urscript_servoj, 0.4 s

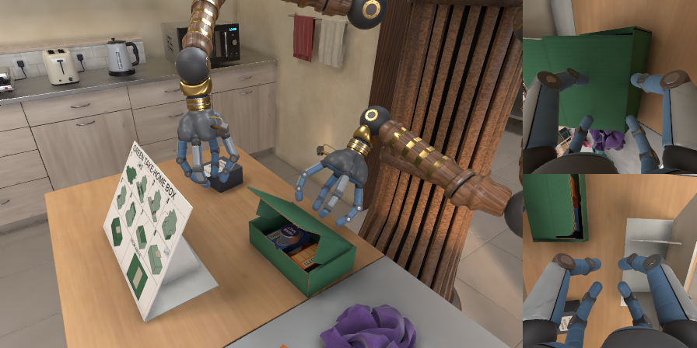R joints 42 105 -118 96 110 -53 92, 729 -219 1032, 5 17 -98, 66 -74 -10, 51, tips 0 -36 179, 35 0 178, 0 36 179, -35 0 178. L joints 39 44 -115 132 -3 -104 127, 505 -20 932, 66 -4 -75, -57 -67 -47, 108, tips 0 64 178, 64 0 179, 0 -64 179, -63 0 179. Torso joints 424. Base. Camera 1117 470 1487, -55 -67 -50, -77 64 -1
servoj([0.7336, 1.8380, -2.0545, 1.6785, 1.9172, -0.9198, 1.6089]) # right
rq_move(188) # right
set_thumb([0.000, -0.036, 0.179]) # right
set_index([0.035, 0.000, 0.178]) # right
set_middle([0.000, 0.036, 0.179]) # right
set_ring([-0.035, 0.000, 0.178]) # right
servoj([0.6842, 0.7663, -2.0112, 2.3065, -0.0456, -1.8074, 2.2098]) # left
rq_move(114) # left
set_thumb([0.000, 0.064, 0.178]) # left
set_index([0.064, 0.000, 0.179]) # left
set_middle([0.000, -0.064, 0.179]) # left
set_ring([-0.063, 0.000, 0.179]) # left
set_torso([0.424])
set_base([0.000, 0.000, 0.0000])

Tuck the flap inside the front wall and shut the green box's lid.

servoj([0.7334, 1.8377, -2.0556, 1.6782, 1.9159, -0.9174, 1.6111]) # right
set_thumb([0.000, -0.036, 0.178]) # right
set_ring([-0.036, 0.000, 0.179]) # right
servoj([0.6901, 0.7697, -2.0166, 2.3079, -0.0471, -1.7992, 2.2124]) # left
set_thumb([0.000, 0.065, 0.178]) # left
set_base([0.000, 0.000, -0.0001])
